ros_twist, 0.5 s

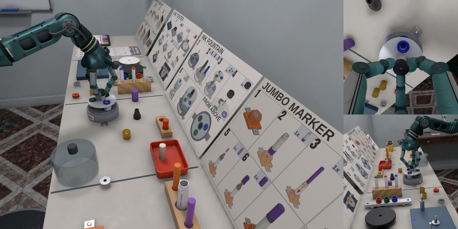R 488 102 942, 0 0 -100, -100 -8 0, 26, tips 0 -21 152, 19 11 152, -19 11 152. Camera 447 -706 1361, 31 78 -55, 94 -34 4

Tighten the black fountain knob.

twist: {linear: {x: -0.001, y: 0.001, z: 0.001}, angular: {x: 0.00, y: 0.01, z: -1.98}}
gripper: {position: 0.008}
thumb: {thumb_x: 0.000, thumb_y: 0.034, thumb_z: -0.021}
index: {index_x: -0.039, index_y: -0.022, index_z: -0.031}
middle: {middle_x: 0.038, middle_y: -0.023, middle_z: -0.033}
